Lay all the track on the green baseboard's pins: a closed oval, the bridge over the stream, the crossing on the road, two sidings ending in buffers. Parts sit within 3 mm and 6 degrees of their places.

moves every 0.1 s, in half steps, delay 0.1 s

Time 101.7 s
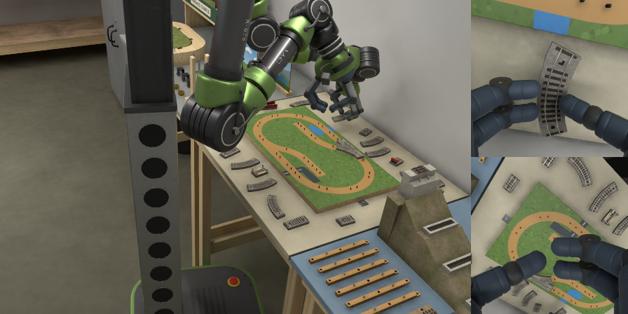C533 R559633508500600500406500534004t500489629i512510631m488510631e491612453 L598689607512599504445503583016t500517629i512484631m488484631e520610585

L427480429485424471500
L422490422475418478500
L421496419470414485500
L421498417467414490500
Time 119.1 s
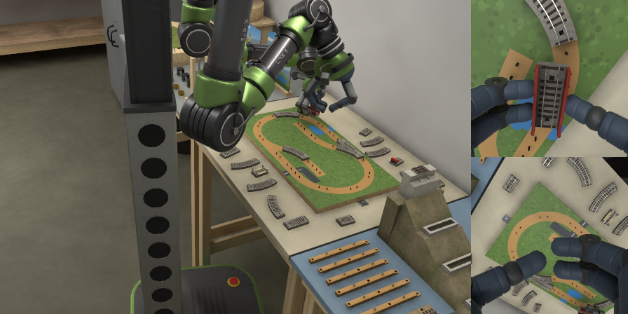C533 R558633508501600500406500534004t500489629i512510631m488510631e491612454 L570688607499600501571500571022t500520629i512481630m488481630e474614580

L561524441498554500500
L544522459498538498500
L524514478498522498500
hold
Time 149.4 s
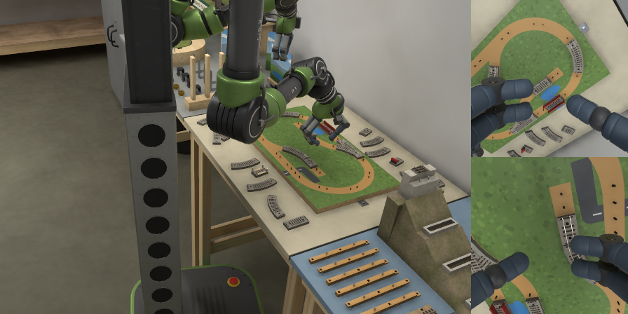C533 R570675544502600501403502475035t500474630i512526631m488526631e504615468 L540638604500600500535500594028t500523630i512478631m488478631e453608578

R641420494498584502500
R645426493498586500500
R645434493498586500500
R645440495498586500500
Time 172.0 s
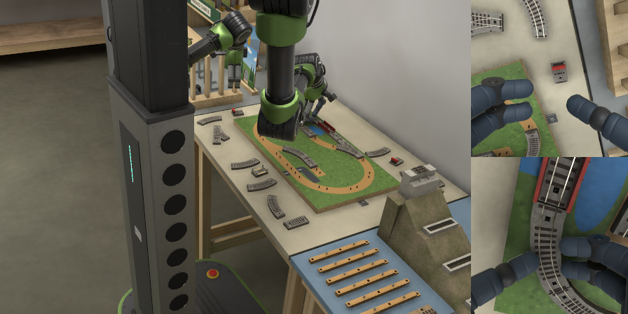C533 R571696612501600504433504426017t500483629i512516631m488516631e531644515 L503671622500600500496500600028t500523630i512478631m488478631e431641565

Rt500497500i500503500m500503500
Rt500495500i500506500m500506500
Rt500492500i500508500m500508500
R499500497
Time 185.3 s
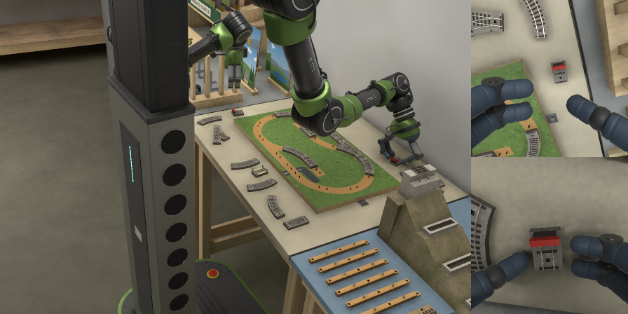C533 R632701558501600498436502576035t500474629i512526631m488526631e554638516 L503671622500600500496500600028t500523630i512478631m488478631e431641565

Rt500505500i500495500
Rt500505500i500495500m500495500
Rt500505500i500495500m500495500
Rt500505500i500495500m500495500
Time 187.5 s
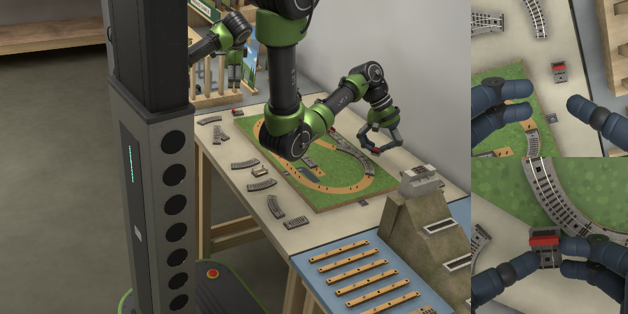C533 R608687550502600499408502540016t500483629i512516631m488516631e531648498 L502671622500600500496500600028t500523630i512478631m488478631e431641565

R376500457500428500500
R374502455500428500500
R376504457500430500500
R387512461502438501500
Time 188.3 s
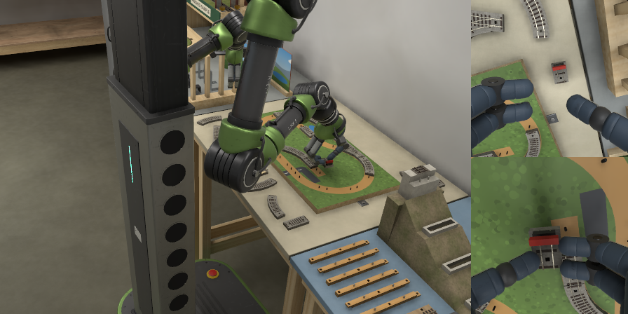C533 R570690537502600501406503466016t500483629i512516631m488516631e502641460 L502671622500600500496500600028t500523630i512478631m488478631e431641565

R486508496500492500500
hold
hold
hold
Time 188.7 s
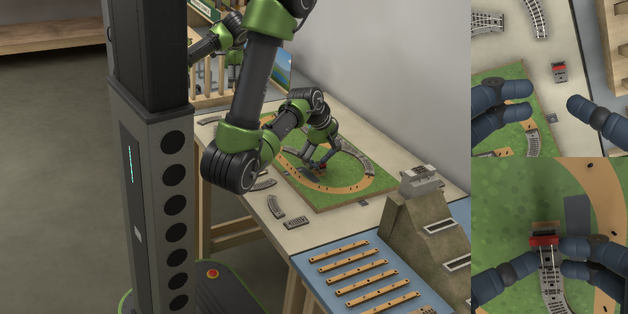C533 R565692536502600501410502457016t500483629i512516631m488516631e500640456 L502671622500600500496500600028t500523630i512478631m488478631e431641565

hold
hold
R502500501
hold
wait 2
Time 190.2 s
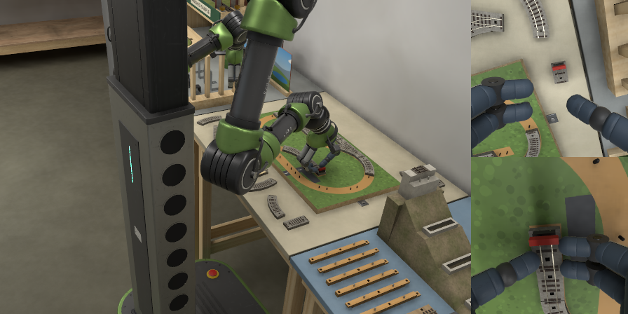C533 R565696536502600501410502457016t500483629i512516631m488516631e500640456 L502671622500600500496500600028t500523630i512478631m488478631e431641565

hold
R498502499
hold
hold
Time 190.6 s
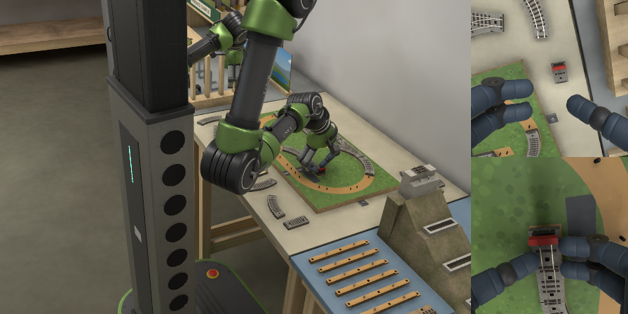C533 R565696536502600501410502457016t500483630i512516631m488516630e500640456 L502671622500600500496500600028t500523630i512478631m488478631e431641565

hold
Rt500506497i500496498m500496498
Rt500502499i500499499m500499499
R500500500t500499500i500501500m500501500
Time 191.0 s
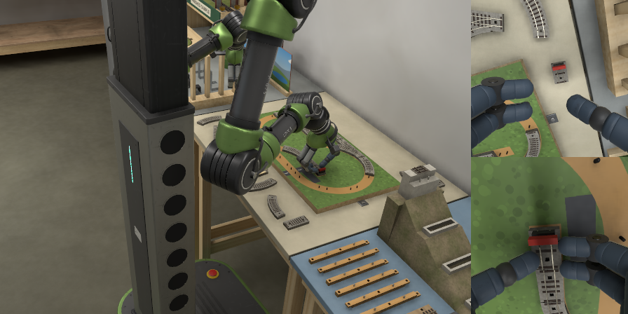C533 R565696536502600501410502457016t500483630i512516631m488516630e500640456 L502671622500600500496500600028t500523630i512478631m488478631e431641565

Rt500498500i500502500m500502500
Rt500496500i500504500m500504500
Rt500495500i500505500m500505500
Rt500492500i500509500m500510501
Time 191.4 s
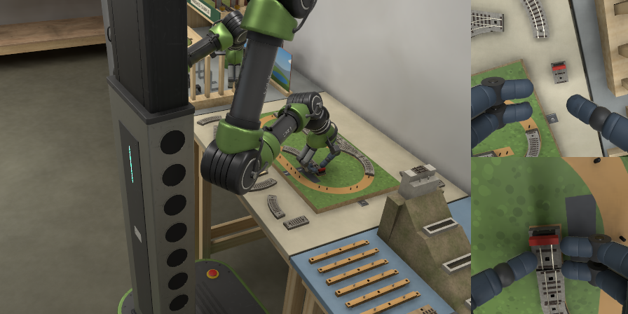C533 R565696536502600501410502457021t500480630i512518631m488518630e500640456 L502671622500600500496500600028t500523630i512478631m488478631e431641565

Ri500507500m500507501
hold
hold
R500498500
R498492499
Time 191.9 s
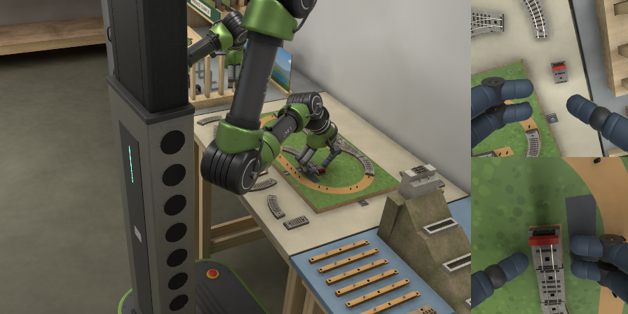C533 R565696536502600501410502457035t500473630i512526631m488525631e501640456 L502671622500600500496500600028t500523630i512478631m488478631e431641565

R498482499
R498468499
R503460499
R518462502500510500500
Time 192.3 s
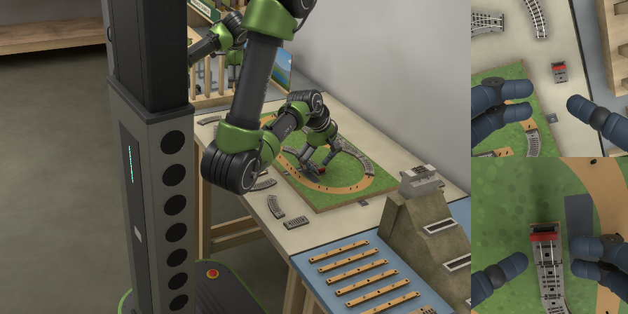C533 R565694536502600501410502457035t500473630i512526631m488525631e500640456 L502671622500600500496500600028t500523630i512478631m488478631e431641565

R536472504500522500500
R564482508500538500500
R589490509500552500500
R613496513500566500500
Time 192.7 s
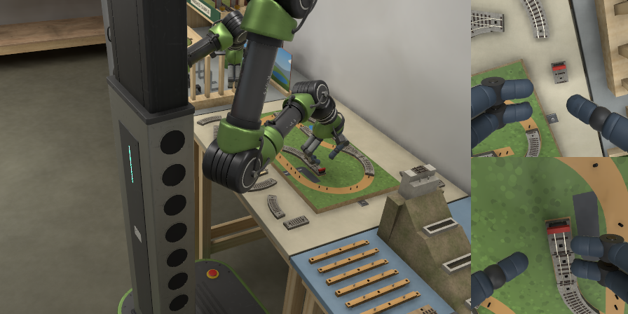C533 R570688536502600501406502467035t500473630i512526631m488525631e502642461 L502671622500600500496500600028t500523630i512478631m488478631e431641565

R629498513499578502500
R638498514499582502500
R643498513498584499500
R643498513498584499500
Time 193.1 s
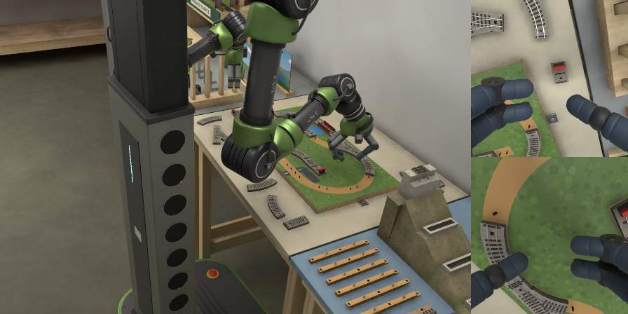C533 R591688539501600500400501510035t500473630i512526631m488526631e513648480 L502671622500600500496500600028t500523630i512478631m488478631e431641565

R641498514498586499500
R641500514498584499500
R638506514498582499500
R626518511499574497500
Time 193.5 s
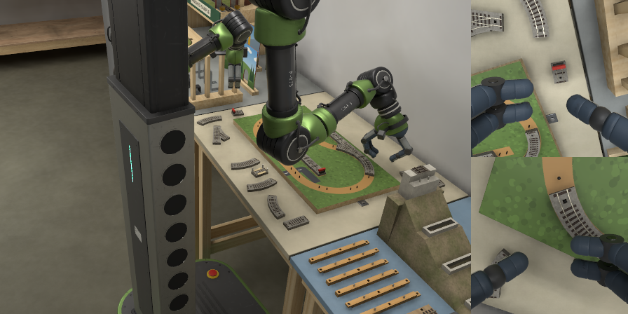C533 R616688541500600500418501557035t500473630i512526631m488526631e535647499 L503671622500600500496500600028t500523630i512478631m488478631e431641565

R607528511499564497500
R579532506499550497500
R554528504498536499500
R528518501
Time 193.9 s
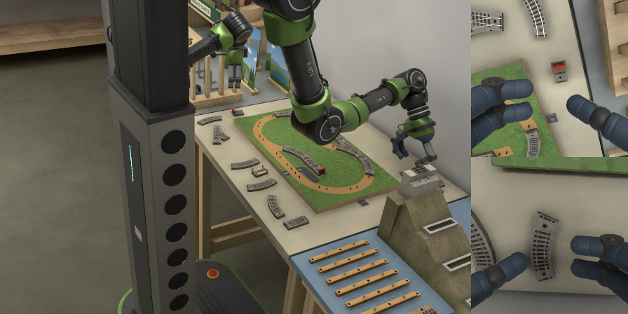C533 R637692543501600499448501585035t500473630i512526631m488526631e555640511 L503671622500600500496500600028t500523630i512478631m488478631e431641565

hold
R501502498501502498500
hold
hold
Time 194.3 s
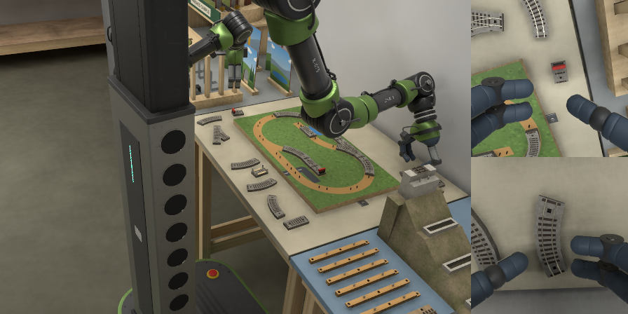C533 R640695544501600498455502589035t500473630i512526631m488526631e560637513 L503671622500600500496500600028t500523630i512478631m488478631e431641564

R498510499
R498522499
R497528498
R498526499
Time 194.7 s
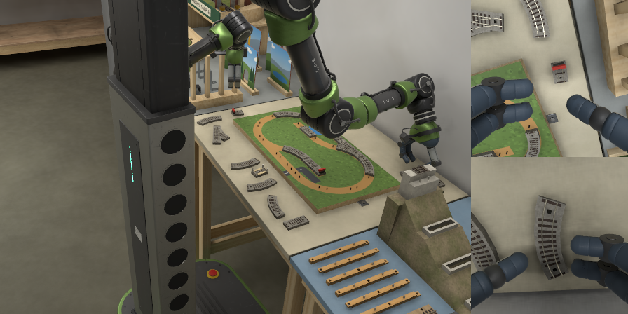C533 R640696543501600498456502590035t500473630i512526631m488526631e559637513 L503671622500600500496500600028t500523630i512478631m488478631e431641565

R498520499
R498514499
hold
hold
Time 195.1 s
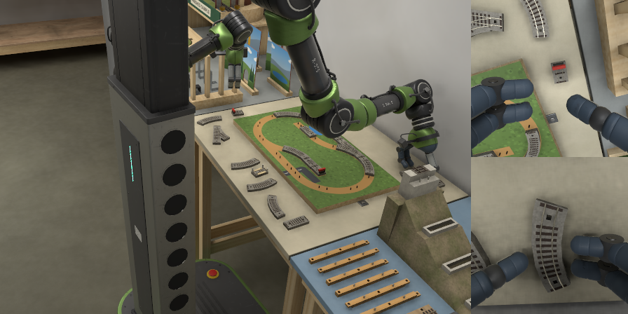C533 R640700543501600498456502590035t500473630i512526631m488526631e560637513 L503671622500600500496500600028t500523630i512478631m488478631e431641565

hold
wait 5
Rt500505500i500495500m500495500
hold
R498498499t500505500i500495500m500495500
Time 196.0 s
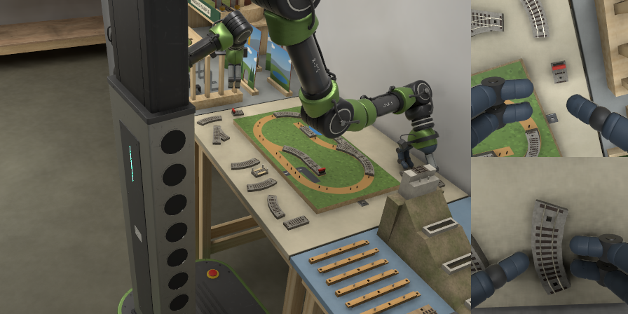C533 R640701543501600498455502590031t500475630i512524631m488524631e560637513 L503671622500600500496500600028t500523630i512478631m488478631e431641565

Rt500505500i500495500m500495500
Rt500505500i500495500m500495500
Rt500505500i500495500m500495500
R498498499t500505500i500495500m500495500
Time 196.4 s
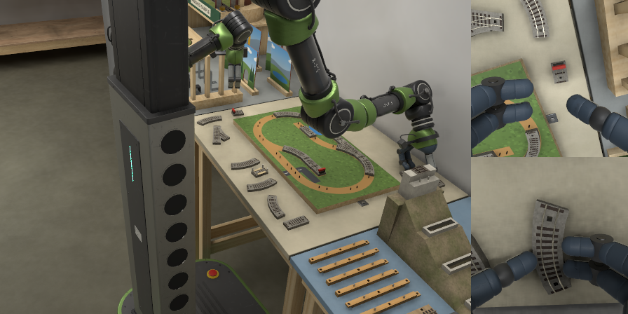C533 R640701543501600498455502590019t500481630i512518631m488518631e560637513 L503671622500600500496500600028t500523630i512478631m488478631e431641565

Rt500501499i500499499m500499499
Rt500503498i500498498m500498498
Rt500505496i500496497m500496497
R498496499t500506496m500495497
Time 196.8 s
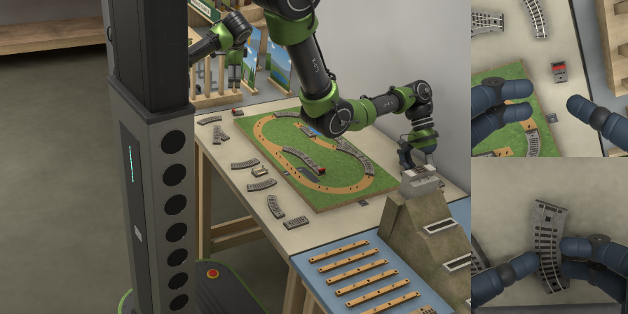C533 R640701543501600498455502590017t500483629i512517631m488517631e559637513 L503671622500600500496500600028t500523630i512478631m488478631e431641565

R498488499t500507497i500495498
R498476499
R498462499
R492452495500498500500t500507496
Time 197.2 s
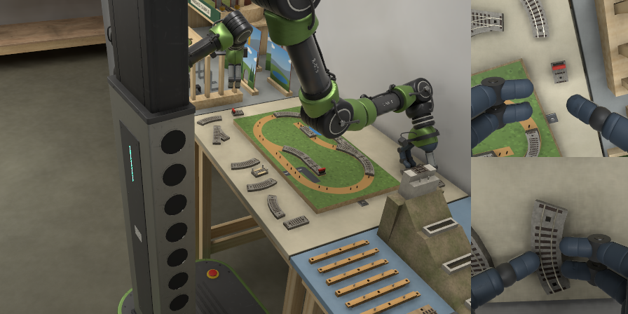C533 R640698543501600498455502590017t500483629i512517630m488517630e559637513 L503671622500600500496500600028t500523630i512478631m488478631e431641565

R477444488500494500500
R455448478500488500500
R431458468500484500500
R409474456500478500500
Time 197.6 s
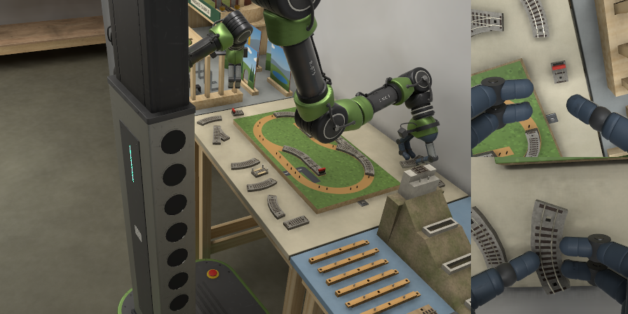C533 R636690541501600499452502587017t500483629i512517630m488517631e556640511 L503671622500600500496500600028t500523630i512478631m488478631e431641564

R393488448499474502500
R383498445499472502500
R379502444499470502500
R385508446500472500500
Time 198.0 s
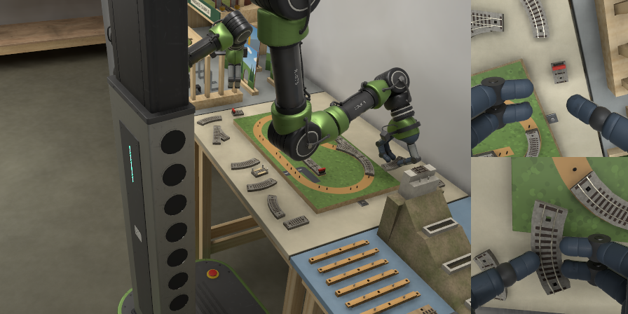C533 R617687533501600499439502579017t500483629i512517630m488517631e539646500 L503671622500600500496500600028t500523630i512478631m488478631e431641565

R396516451500474500500
R419524460500480500500
R438524470500484500500
R462518481
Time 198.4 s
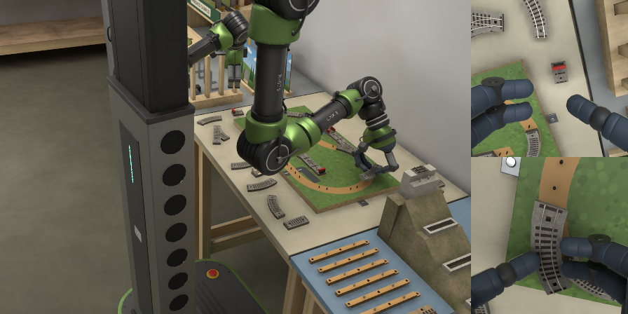C533 R600690524502600499428502569017t500483629i512517630m488517631e520648487 L502671622500600500496500600028t500523630i512478631m488478631e431641565

R480510490
hold
hold
hold
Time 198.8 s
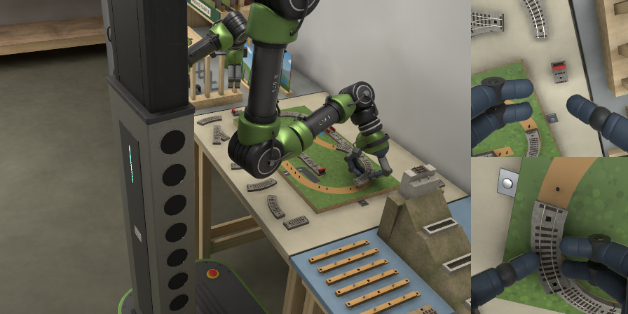C533 R597692523502600499426502567017t500483629i512517630m488517631e515648483 L503671622500600500496500600028t500523630i512478631m488478631e431641565

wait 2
R497504501498500499500
R497510501
R497514501498498499500
R498514499498498499500
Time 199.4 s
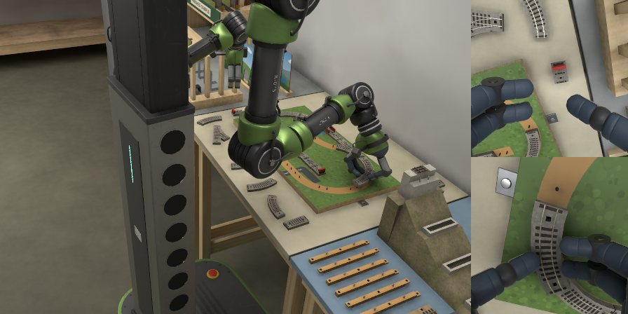C533 R597693523502600498426503567017t500483629i512517630m488517631e515648483 L503671622500600500496500600028t500523630i512478631m488478631e431641565

R498512499
R498510499
R498508499
R500506500
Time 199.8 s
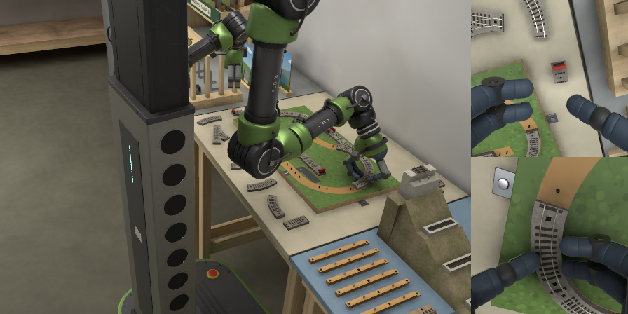C533 R597695523503600497425504566017t500483629i512517630m488517631e515648483 L503671622500600500496500600028t500523630i512478631m488478631e431641565

R500504500
hold
R498500499
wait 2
Rt500503498i500497499m500497499
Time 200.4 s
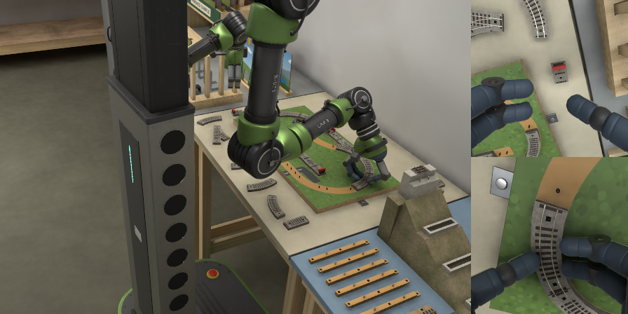C533 R597696523503600498425504566017t500483629i512517630m488517631e515648483 L503671622500600500496500600028t500523630i512478631m488478631e431641565

R498498499t500499500i500499500m500499500
Rt500498500i500502500m500502500
Rt500497500i500503500m500503500
Rt500495500i500506500m500506500
Rt500492500i500508500m500508500
Ri500506500
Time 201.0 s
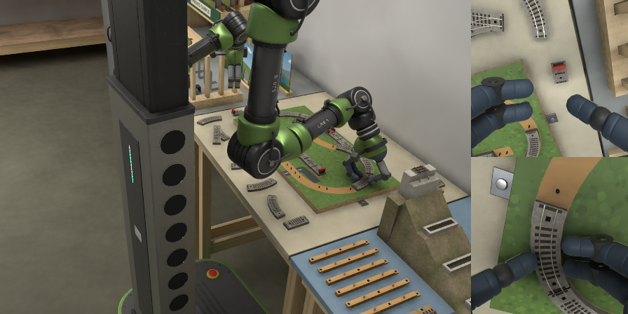C533 R597696523503600498425504566022t500480629i512520631m488519631e514648483 L503671622500600500496500600028t500523630i512478631m488478631e431641565

hold
hold
hold
R500494500
R500486500
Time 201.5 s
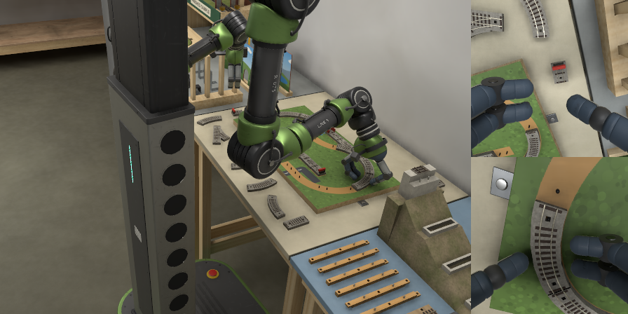C533 R597696523503600498425504566035t500473629i512525631m488526631e514648483 L503671622500600500496500600028t500523630i512478631m488478631e431641565

R500474500
R498462499
R507460500500502500500
R523466501
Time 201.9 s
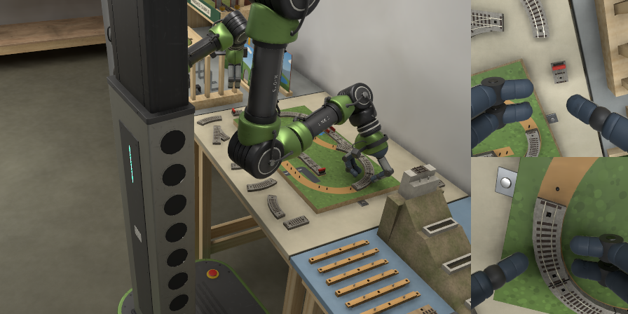C533 R597692523503600498425504566035t500473629i512525631m488526631e515648483 L503671622500600500496500600028t500523630i512478631m488478631e431641565

R550478503500506500500
R576486503500508500500
R603492506500510500500
R623496507500510500500
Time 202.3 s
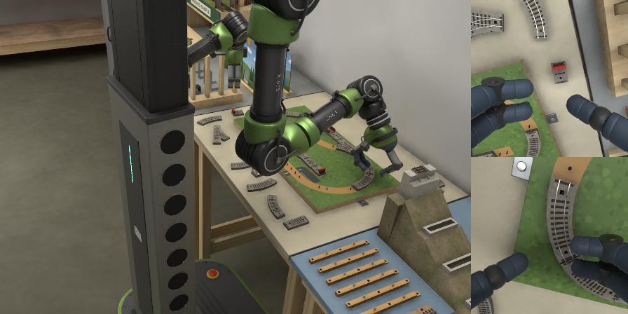C533 R602688523503600498427503568035t500473629i512525631m488526631e521648488 L502671622500600500496500600028t500523630i512478631m488478631e431641565

R635500508502512501500
R639502508502514501500
R633510507500514500500
R619522507501512498500
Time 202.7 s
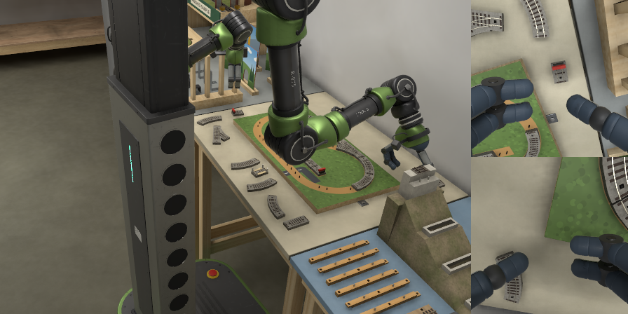C533 R623688525501600498431502573035t500473629i512525631m488526631e539646498 L503671622500600500496500600028t500523630i512478631m488478631e431641565

R594532505501508498500
R567532502501506498500
R541524502
R519512500
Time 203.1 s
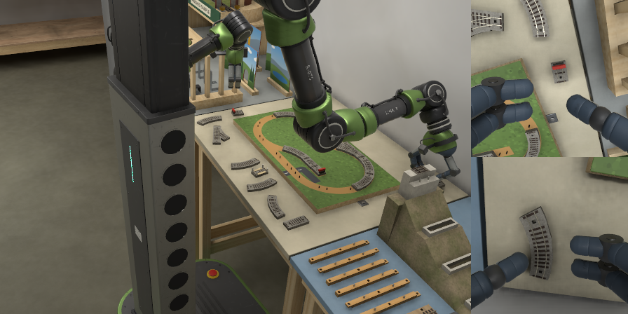C533 R645693526500600498437502578035t500473629i512525631m488526631e555641504 L503671622500600500496500600028t500523630i512478631m488478631e431641565

hold
hold
hold
R498510499
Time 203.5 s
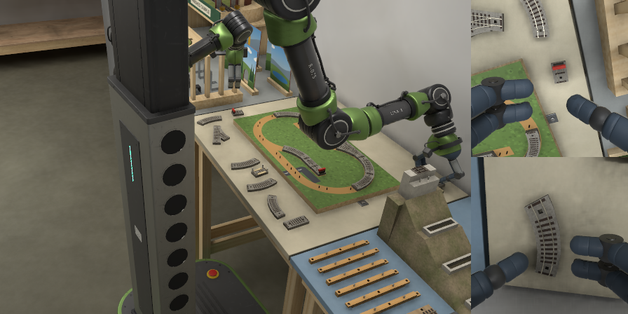C533 R648694526501600498437502578035t500473629i512525631m488526631e557640505 L503671622500600500496500600028t500523630i512478631m488478631e431641564

R498522499
R498530499
R498528499
R498520499
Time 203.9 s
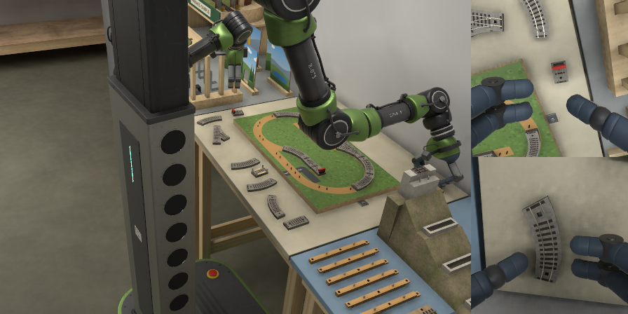C533 R648698526501600498437502578035t500473629i512525631m488526631e557640505 L503671622500600500496500600028t500523630i512478631m488478631e431641565

R498514499
hold
hold
hold
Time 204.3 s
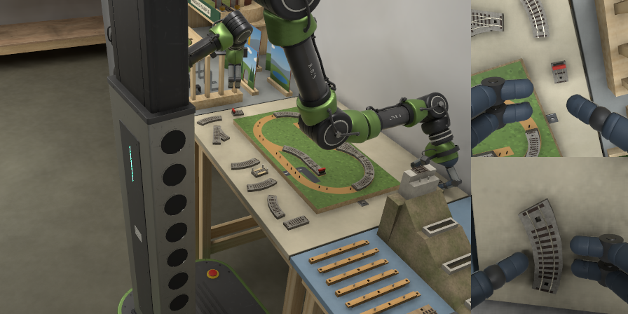C533 R648701526501600498437502578035t500473629i512525631m488526631e557640505 L503671622500600500496500600028t500523630i512478631m488478631e431641565

Rt500504500i500496500m500496500
Rt500505500i500495500m500495500
Ri500495500m500495500
Rt500505500i500495500m500495500
Rt500505500i500495500m500495500
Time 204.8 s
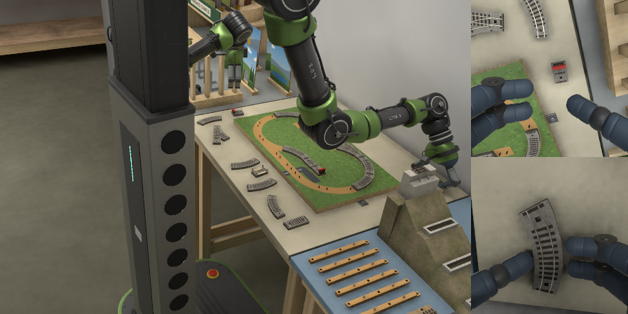C533 R648701526501600498437502578026t500478629i512521631m488521631e557640505 L503671622500600500496500600028t500523630i512478631m488478631e431641565

Ri500495500m500495500
Rt500505500i500495500m500495500
Rt500505500i500495500m500495500
Ri500501500m500500499
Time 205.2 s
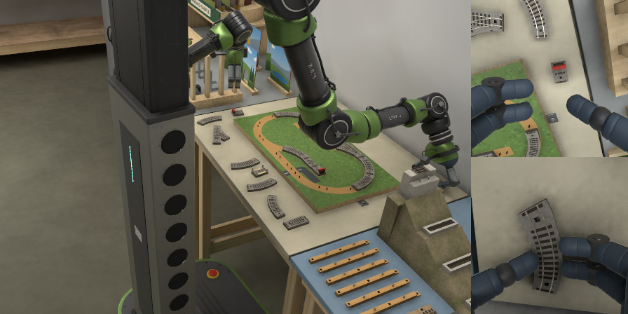C533 R648701526501600498437502578016t500483629i512516631m488516631e557640505 L503671622500600500496500600028t500523630i512478631m488478631e431641565

Rt500501499i500498499m500498499
Rt500504497i500496497m500496497
Rt500505496i500493497m500493497
Rt500506496
R498492499
R498484499
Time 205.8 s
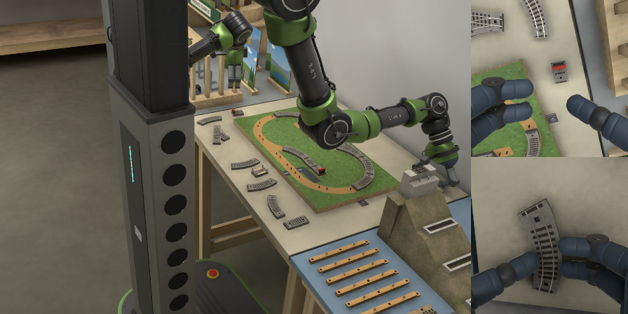C533 R648701526501600498437502578016t500483629i512516631m488516631e557640505 L503671622500600500496500600028t500523630i512478631m488478631e431641565

R498470499
R494458501
R485446509500492500500
R468442520500480500500
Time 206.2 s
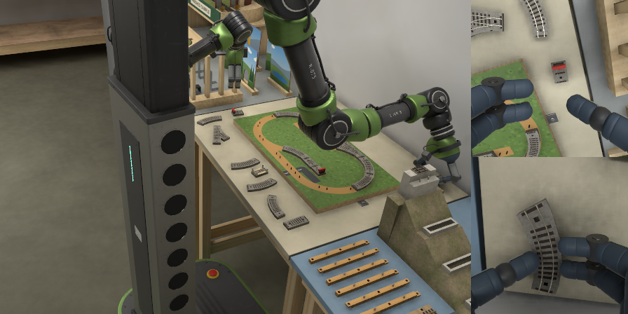C533 R647696526501600498437502578016t500483629i512516631m488516631e557640505 L503671622500600500496500600028t500523630i512478631m488478631e431641565

R445452534500464500500
R424466549500450500500
R405482560500436500500
R393492572500426500500
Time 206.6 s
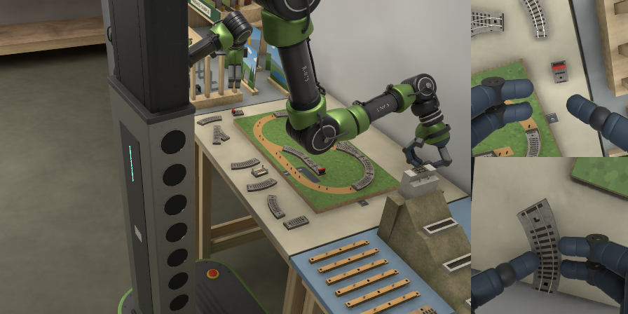C533 R638688533502600499422502562016t500483629i512516631m488516631e550643503 L503671622500600500496500600028t500523630i512478631m488478631e431641565

R385498576501420503500
R382500577501420503500
R382500577502420501500
R382500577502420501500
